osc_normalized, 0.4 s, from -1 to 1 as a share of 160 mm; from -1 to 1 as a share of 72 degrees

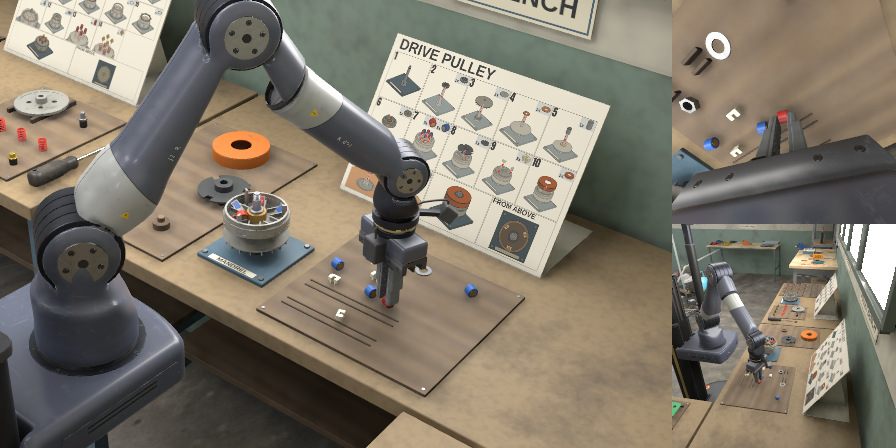R 434 -264 26, -1 0 -100, -32 -95 0, 13. Base. Camera -681 -969 1000, 68 49 -54, 61 -79 5

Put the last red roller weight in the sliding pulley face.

[0.000, 0.034, 0.227, 0.001, 0.001, -0.024, 0.85, 0.000, 0.000, 0.000]
